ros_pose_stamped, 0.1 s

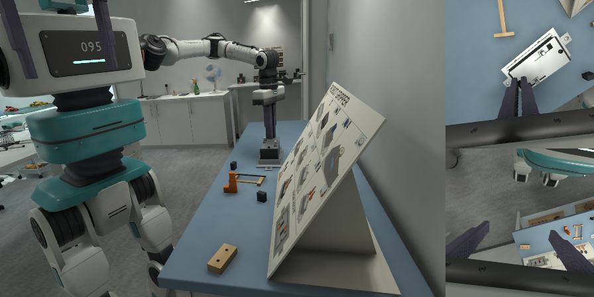R 300 -115 363, 0 0 -100, 0 100 0, 128. L 345 481 73, 0 0 -100, -9 -100 0, 7. Base. Camera 811 -336 351, -62 72 -32, 78 62 -10
right_pose: {position: {x: 0.3001, y: -0.1146, z: 0.3627}, orientation: {x: 0.000, y: -1.000, z: 0.000, w: 0.000}}
right_gripper: {position: 0.1280}
left_pose: {position: {x: 0.3453, y: 0.4810, z: 0.0735}, orientation: {x: -0.999, y: 0.046, z: 0.000, w: 0.001}}
left_gripper: {position: 0.0071}
base: {forward: 0.0000, left: 0.0000, turn_left: 0.000}

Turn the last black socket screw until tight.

right_pose: {position: {x: 0.3000, y: -0.1148, z: 0.3628}, orientation: {x: 0.000, y: -1.000, z: 0.000, w: 0.000}}
left_pose: {position: {x: 0.3455, y: 0.4809, z: 0.0737}, orientation: {x: -0.999, y: 0.042, z: 0.000, w: 0.001}}
left_gripper: {position: 0.0221}
base: {forward: -0.0001, left: 0.0000, turn_left: 0.000}
